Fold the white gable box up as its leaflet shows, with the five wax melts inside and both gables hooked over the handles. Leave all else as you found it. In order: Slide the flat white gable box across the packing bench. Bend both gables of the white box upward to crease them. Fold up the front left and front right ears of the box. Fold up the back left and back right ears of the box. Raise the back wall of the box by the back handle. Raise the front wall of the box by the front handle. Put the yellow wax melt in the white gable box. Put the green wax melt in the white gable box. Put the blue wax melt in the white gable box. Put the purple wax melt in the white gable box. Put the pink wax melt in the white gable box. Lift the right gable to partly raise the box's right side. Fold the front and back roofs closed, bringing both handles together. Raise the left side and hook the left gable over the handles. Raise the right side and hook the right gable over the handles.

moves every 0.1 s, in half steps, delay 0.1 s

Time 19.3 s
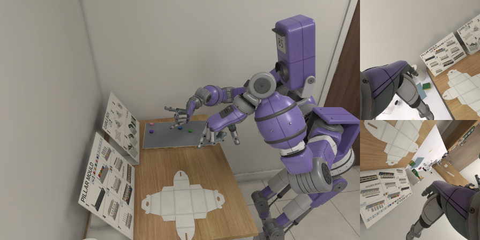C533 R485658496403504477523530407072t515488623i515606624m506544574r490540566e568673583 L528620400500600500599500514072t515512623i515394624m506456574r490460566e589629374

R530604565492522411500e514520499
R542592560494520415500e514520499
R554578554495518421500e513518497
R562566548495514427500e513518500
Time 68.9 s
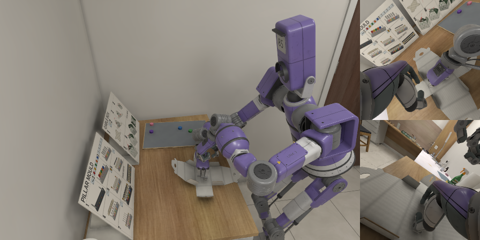C533 R527738481500599486502486401016t517524605i517565608m506544574r490541566e579703558 L534698469533594501594467502011t517471607i518435608m507456575r490460566e566657400

L596554511499500507500
L589558523500500516500e514540501
L583564534498500522500e506546518
L578566537498500524500e504556537
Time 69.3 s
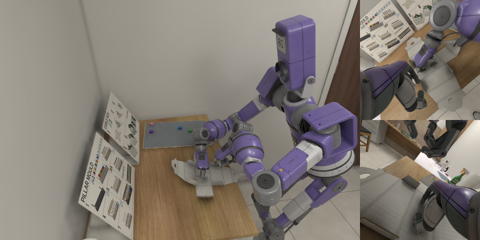C533 R527738481500599486502486401016t517524605i517565608m506544574r490541566e579703558 L554710472524597501597476502011t517471607i518435608m507456575r490460566e571666397

L571566540500502526500e505562545
L563566536500502528500e509562549
Rt502496502 L545566527500500528500e513556544
L534566522500500528500e515550538
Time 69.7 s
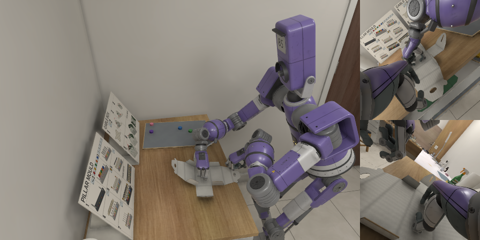C533 R527738481500599487502487401016t518523605i517565608m506544574r490541566e579703558 L568725480504600500600496501011t517471607i518435608m507456575r490460566e573679406

L521558515500500526500e514538530
L511548509501500521500e513526519
Rt501496501 L505536504
L499522502500500503500
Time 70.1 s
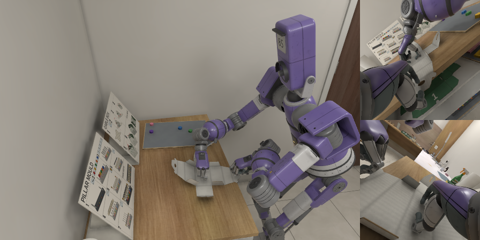C533 R526738481499599486502486401016t518523605i517565608m506544574r490541566e579703558 L571737483487599500599513502011t517471607i518435608m507456575r490460566e576688412

L497512500
hold
hold
hold
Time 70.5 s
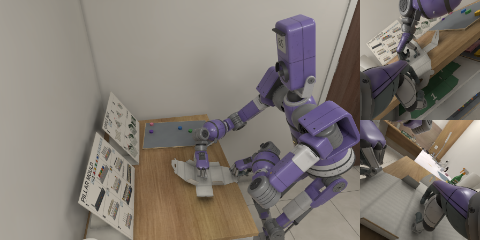C533 R527738481499599486502486401016t518523605i517565608m506544574r490541566e579703558 L571739483486599500599514502011t517471607i518435608m507456575r490460566e577689412

hold
Li499501500
hold
hold
hold
hold
hold
L500500500
hold
Rt502496502
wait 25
L497500503
L495500506
L491500505
L487500503
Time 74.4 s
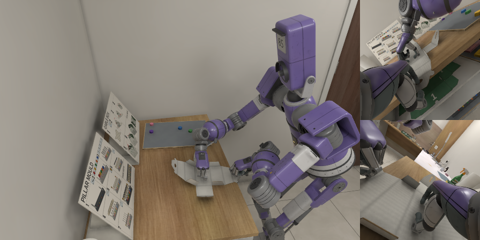C533 R526738481499599486502486401016t518523605i517565608m506544574r490541566e579703558 L570739483486599500599514502011t517471607i517435608m507456575r490460566e577689413

hold
L496500499
L497496500
L497490500t500499499
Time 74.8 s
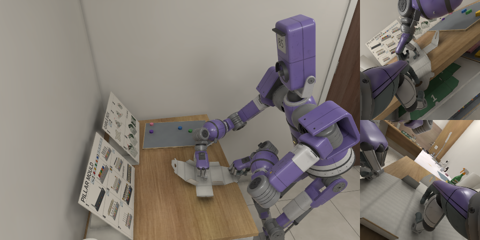C533 R526738481499599486502486401016t518523605i517565608m506544574r490541566e579703558 L569739484487599500599513502011t517472607i517435608m507456575r490460566e576688413

L496484499
L493482499t500498499
L490478500
L484476500e486484501
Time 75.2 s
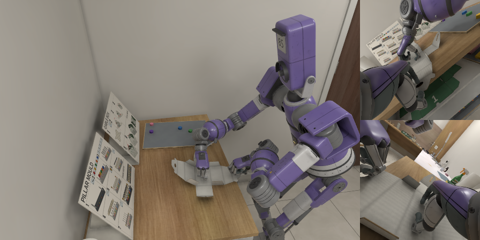C533 R526738481499599486502486401017t518522605i517565608m506544574r490541566e579703558 L569736484487599500599513501011t518472607i517435608m507456575r490460566e576687412

L477476500
L472480500
L467484499t500497498
L466488498
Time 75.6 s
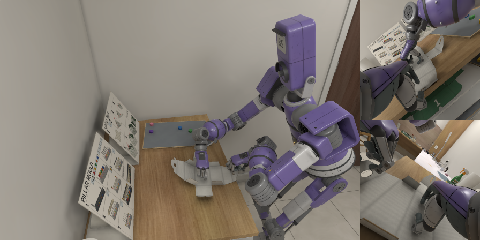C533 R526738481499599486502486401017t517522605i517565608m506544574r490541566e579703558 L565731484487599500599513501011t517472607i517435608m507456575r490460566e573684412

L464496499
L469502500t500500501i500503500
L484506500t500501501i501505500
L501508498i501505500e499498502
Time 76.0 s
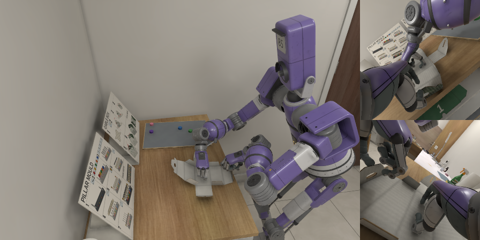C533 R526738481499599486502486401017t518522605i517565608m506544574r490541566e579703558 L558729484487599500599513502009t517470605i518436608m507456575r490460566e572681410

L510510500i501505500
L513508500i500505500
L514506501i500505500
L513504500i500505500
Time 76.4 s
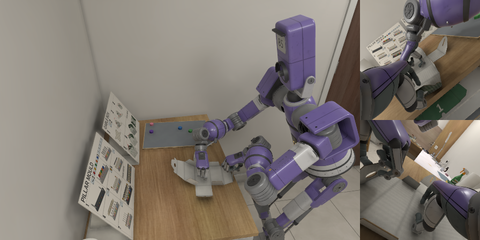C533 R526738481499599486502486401017t518522605i517565608m506544574r490541566e579703558 L559731483487599500599513502007t517471606i519442608m507456575r490460566e572682410

L513504500499500494500i501505500
L511504499500500490500t500498499i500502498m500500499
L506502499501500493500t501492498i501505496m500500497r500500498
Rt503497502 Lt501488496i502508494r500500497
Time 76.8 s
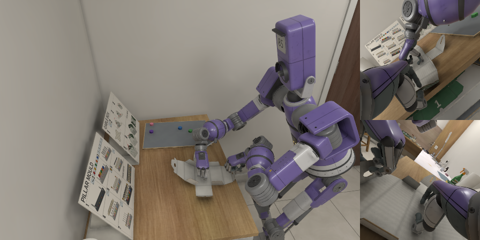C533 R526738481499599486502486401017t518522605i517565608m506544574r490541566e579703558 L562732483490599500599510502004t517471606i519448608m507456574r490460566e573683410

Lt501489496m500500497r500500497
Lt501491497i502507497m500500497r500500497
Li502508496m500500497r500500497
Lt501491496i502509495m500500497r500500497
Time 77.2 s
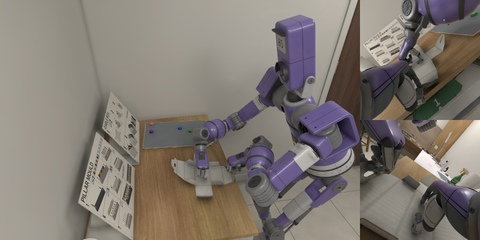C533 R526738481499599486502486401017t518522606i517565608m506544574r490541566e578703558 L562732483491600500600509502000t518464605i520450606m507456570r490460563e573683410

Li502510494m500500497r500500497
Lm500500497r500499497
Rt502497501
Lt501490495m500500497r500499498
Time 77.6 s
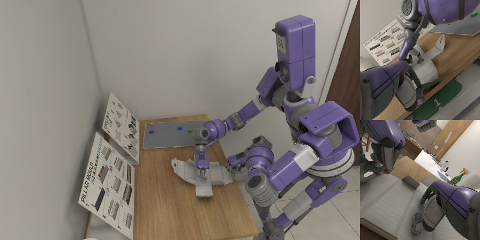C533 R526738481499599487502487401018t518522606i517565608m506544574r490541566e579703558 L562732483491600500600509502000t518464606i520450607m507456567r490460559e573683410

hold
hold
Lm500499498r500499499
hold
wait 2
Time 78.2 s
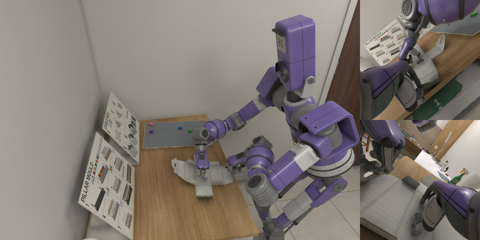C533 R526738481500599487502487401018t518522606i517565608m506544574r490541566e579703558 L562732483491600500600509502000t518464606i520450607m507455562r490458556e573683410

hold
hold
hold
Rt501497502
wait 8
Rt500497502
hold
hold
hold
L497488500
L496472499
L492460501e485480503
L487452500e482474503
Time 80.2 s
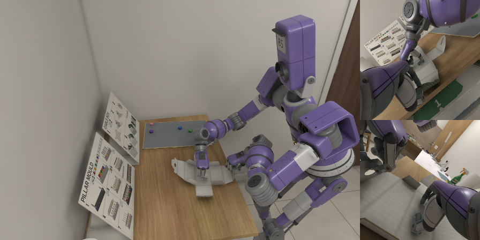C533 R527738481500599487502487401018t518522606i517565608m506544574r490541566e579703558 L562729483491600500600509502000t518464606i520450607m507455562r490458556e573682410

L479446501e483472502
L473444499499500502500t501492496i502511492r500499500e484470500
L464446499499500504500e483468499
L462450500499500507500e484468497
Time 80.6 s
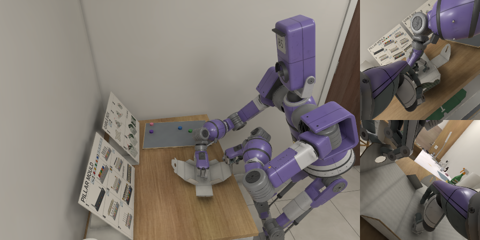C533 R527738481500599487502487401018t518522606i517565608m506544574r490541566e579703558 L558718483491600500600509502000t518463606i520450607m507455562r490458556e569676410

L457458499501500511500
L454464499500500516500
L457472499499500517500
L463480498499500517500
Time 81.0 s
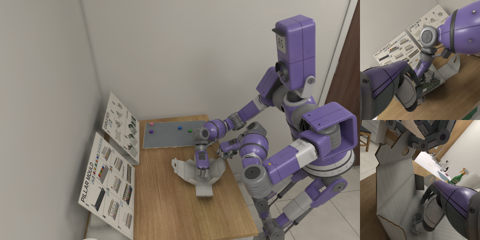C533 R527738481500599487502487401017t518522606i517565608m506544574r490541566e579703558 L548709483483598500598517501000t518463606i520451607m507455562r490457556e566670409

L470488499500500518500
L474492500500500518500
L477496500500500516500e497492500
L483502499500500513500t501494497i502508494e497492500
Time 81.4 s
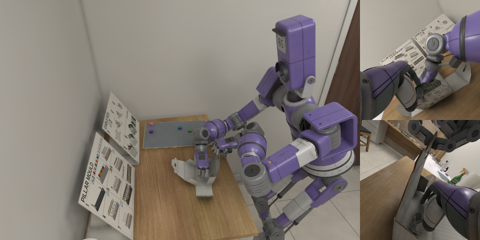C533 R527738481499599487502487401017t518522606i517565608m506544574r490541566e579703558 L541705483470595500595530501000t518464606i520451607m507455562r490457556e566668409

L493504499499500504500t500498499i500503498
L506506499499500494500t500501500i500499500
L511504499500500490500i500499501
L514504499500500490500t500502500i500498501
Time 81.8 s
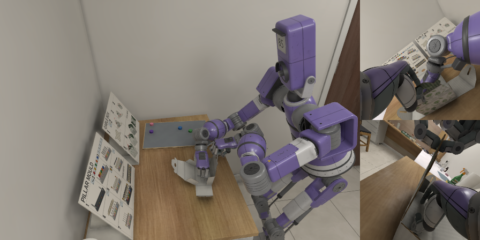C533 R527738481500599487502487401017t518522606i517565608m506544574r490541566e579703558 L540705483467595499595533501000t518465605i519450607m507455562r490457556e565667409

L516500500500500490500t500503500i500498500
L517498501500500490500t500506501i499493500m500500502r500501501
L512500502t499509501i498486500m500501506r500501505
L504500501m499501509r500503506
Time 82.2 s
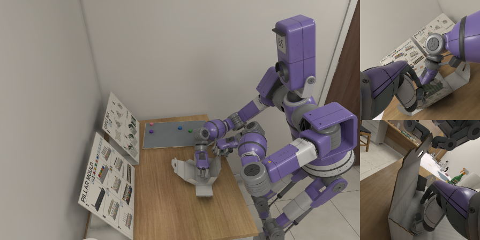C533 R527738481500599487502487401017t518522606i517565608m506544574r490541566e579703558 L544705483474596499596526502002t518468606i519447607m507455563r490457556e565668409

Lm499501507r500502507
Lm500500505r500501505
Lm500500502
Lm500500502r500500502
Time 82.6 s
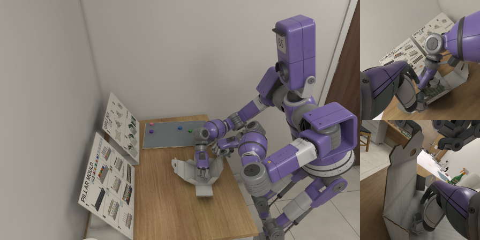C533 R527738481500599487502487401017t518522606i517565608m506544574r490541566e579703558 L544705483474597499597526502015t517475606i518435608m506457572r490460564e565668409

Lm500500502
hold
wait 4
L496480492500504500500
R500506503 L492462481500510497500
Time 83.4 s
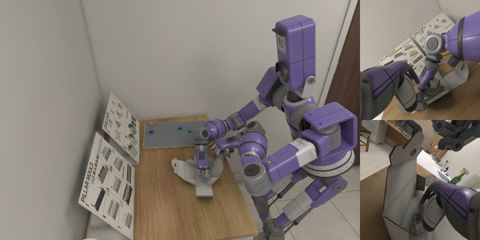C533 R527738481500599487502487401017t518522606i517565608m506544574r490541566e579703558 L544703482474597500597526501015t517475606i518435608m506457574r490460566e565667408

R501492506t501497502 L484464466498518493500
R501474508 L475474451498526490500t500499500e535450410
R499452514t500503500 L470482442499532489500t500498500e553446396
R498438524t498502499i499506500 L468486438499536489500t501497500
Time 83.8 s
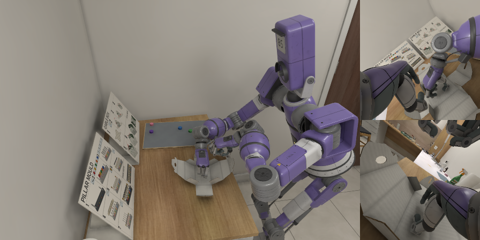C533 R527734482500599486501486401020t519519607i517565608m506544574r490541566e578702559 L540698475479598502597521486014t517475606i518435608m506457574r490460566e569660397

R500434538500504500500t498502499 L471492440499538492500t501497500
R499438556501508498500 L476496447501538493500
R500456572503512497500 L487504456501538496500
R501468588503518497500t500501500 L493510461500538497500t500499500
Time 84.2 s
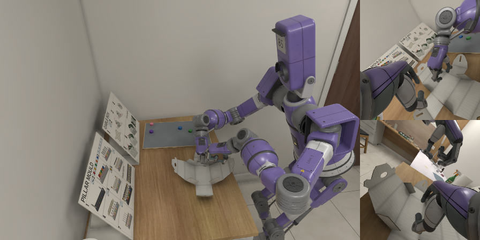C533 R526720494499599487496487401020t517522606i517571608m506544574r490541566e578697569 L535696461487599506589514456011t518472606i518435608m506457574r490460566e587651375

R501482594503520497500 L499516466500538500500
R501486597504520498500 L500516469500538500500
R502486599504522498500 L500516469500538500500
R500486601504524498500 L501516467500538500500e525478485
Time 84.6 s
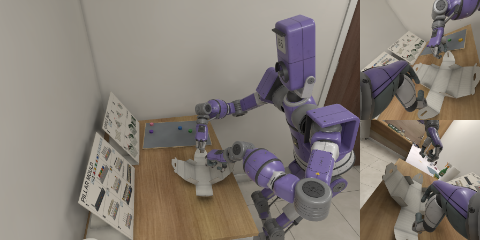C533 R527716513499599489482489402019t517523607i517571608m506544574r490541566e585693580 L535699455490599509575514435010t518471606i518435608m506457574r490460566e594649370

R502490599504524498500 L501516467500538500500e520482488
R503494601505524497500 L501516467500538500500
R509502600505528497500e562470545 L501518467500538500500
R513510598507532498500e568476537 L500516469500540500500
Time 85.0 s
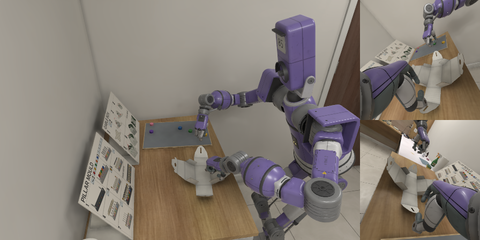C533 R527714534499600492464493407019t517523607i517571608m506544574r490541566e596686593 L535703448492599512554514417010t518471606i518435608m506457574r490460566e599646368

R517518599507534498500 L500516469500540500500
R518522595507532498500 L501516470500538500500
R517524594507532498500 L501516470498538499500
R516526585507532498500 L501514473500536500500
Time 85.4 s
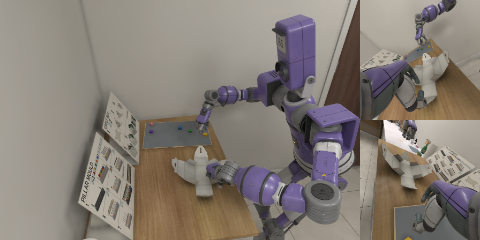C533 R531718556499600497442497419019t517523607i517571608m506544574r490541566e611681600 L535706441496599513529514405010t518471606i518435608m506457574r490460566e599649368

R513530567504526498500 L499512479500528500500
R509534546504516498500 L500508484500518500500
R505532525503508497500 L501504493500510500500
R501524508
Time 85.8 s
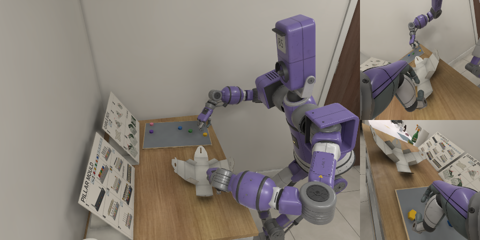C533 R534725569500600500429500429019t517523607i517571608m506544574r490541566e620682600 L535708437498599514511515402010t518471606i518435608m506457574r490460566e597651369

hold
R500504500502500501500
hold
hold
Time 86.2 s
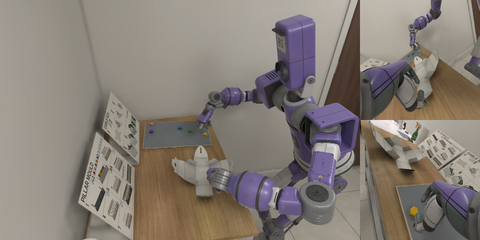C533 R534727569500600500429500429019t517523607i517571608m506544574r490541566e621683599 L535708437499599514510514402010t518471606i518435608m506457574r490460566e597651369

R501522498
R501544498
R500544500
R502532501
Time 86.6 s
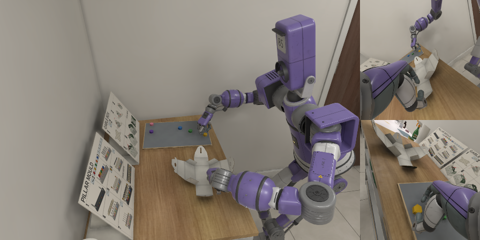C533 R534734569500600500429500429019t517523607i517571608m506544574r490541566e622685598 L535708437499599514510514402010t518471606i518435608m506457574r490460566e597651369

R500516500
R500506500
hold
Rt500503500i500497500
Rt501505500i501495500
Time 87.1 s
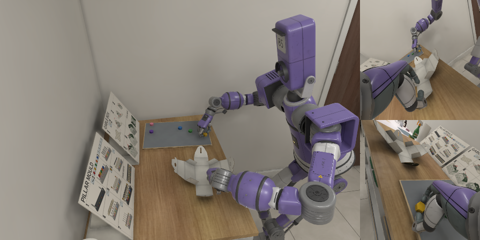C533 R534736569500600500429500429019t517523607i517571608m506544574r490541566e622686597 L535708437499599514510514402010t518471606i518435608m506457574r490460566e597651369

Ri501495500
Rt500503500i501495500
Ri501495500
Rt499498499i500499499
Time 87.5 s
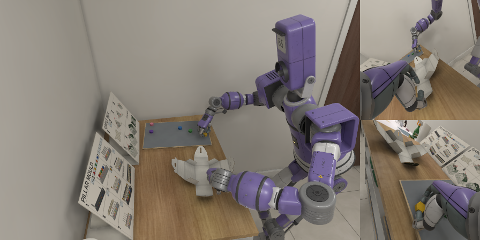C533 R534736569500600500429500429012t518527607i518565608m506544574r490541566e622686597 L535708437499599514510514402010t518471606i518435608m506457574r490460566e597651369

Rt500500499i500498498m500500499r500500499
Rt500504498i500496497m500500497r500500497
Rt501505498i501495498
Rt501506498i501494498m500500497r500500497
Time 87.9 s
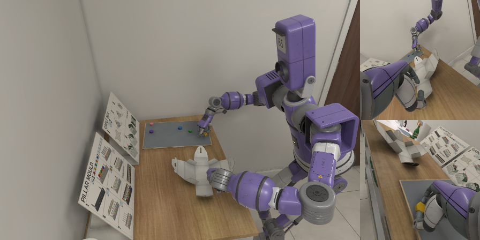C533 R534736569500600500429500429011t517528606i518564607m506544572r490541563e622686597 L535708437499599514510514402010t518471606i518435608m506457574r490460566e597651369

R500496500i501493498m500500497r500500497
R500478497500502500500m500500497
R501458493500504500500m500500497r500500497
R500450482500508500500
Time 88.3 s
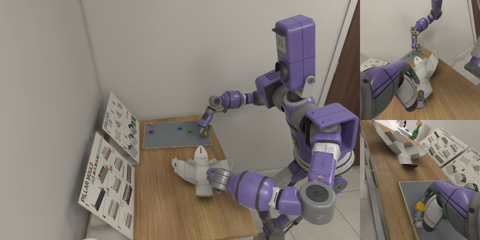C533 R534733569500600500428500430011t518528606i518564608m506544568r490541561e622685597 L535708437499599514510514402010t518471606i518435608m506457574r490460566e597651369

R497450466500514500500m500500497r500501497
R495460449498524499500e494510495
R493468435497530500500m500500497r500501498
R495474424500532500500
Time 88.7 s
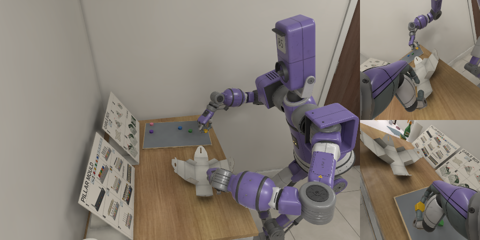C533 R533723558500600500418500443011t518528606i517564608m506544565r490542557e620686597 L535708437499599514510514402010t518471606i518435608m506457574r490460566e597652369

R493478417500532500500
R493484414499530502500m500501499r500501499e458540466
R492490408497528500500e449550451
R493494401497526500500e441554439
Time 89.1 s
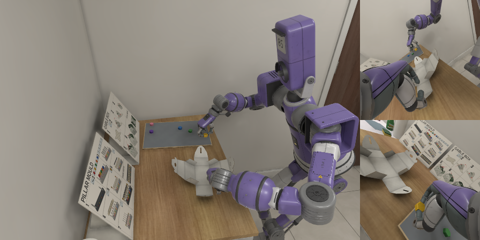C533 R532719542500600500408500461011t518528606i517564608m506544563r490543556e614691593 L535708437499599514510514402010t518471606i518435608m506457574r490460566e597652369

R491496400500522500500e436552427
R491498397500520500500
R488500397500520500500
R490502394500520500500 L500502500
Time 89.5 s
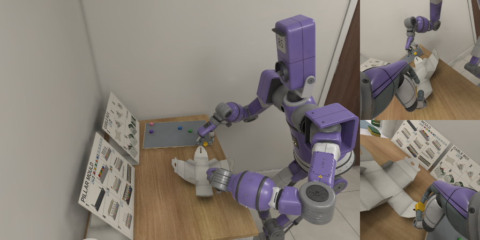C533 R530718520500600500403500477011t518529606i517564608m506545563r490543556e601702578 L535708437498599514510514402010t518471606i518435608m506457574r490460566e597651369

R491502397500518500500
R491506400499516502500
R492512406499514502500
R492520408500512500500
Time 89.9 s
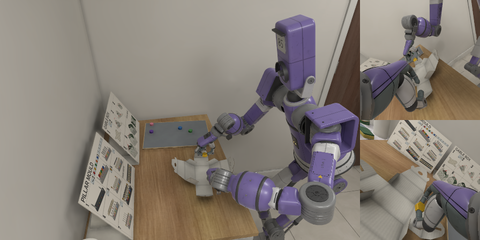C533 R528719498500600500401500490011t518529606i517564608m506545563r490543556e590710556 L535708437499599514510514402010t518471606i518435608m506457574r490460566e597652369

R491524416500510500500e480504430
R492526421500508500500e472494449
R494526431500506500500e474492459
R495522442500504500500e485496462
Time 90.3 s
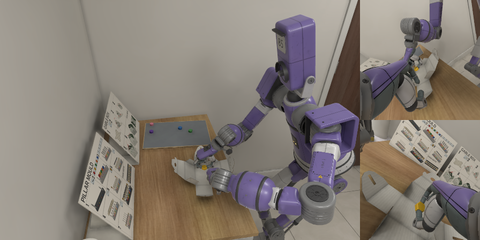C533 R526724480500600501400500497011t518529606i517564608m506545563r490543556e585710541 L535708437499599514510514402010t518471606i518435608m506457574r490460566e597652369

R497516456500504500500
R498508477
R499504492497500500500
hold
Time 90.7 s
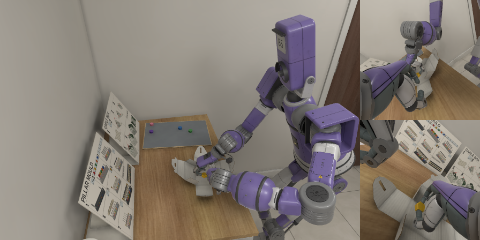C533 R525727472500600501400500500011t518529606i517564608m506545563r490543556e582710533 L535708437499599514510514402010t518471606i518435608m506457574r490460566e597652369

hold
R500526503
R499552502t499504498
R499552502
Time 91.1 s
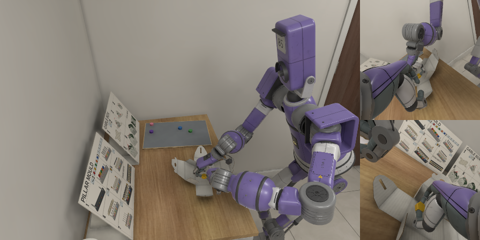C533 R525733473500600500400500500011t518528606i517564608m506545563r490543556e585711535 L535708437499599514510514402010t518471606i518435608m506457574r490460566e597652369

R500534500t499503499i501494498
R500516500t500501499i500498499
Rt501499500i500501500
hold
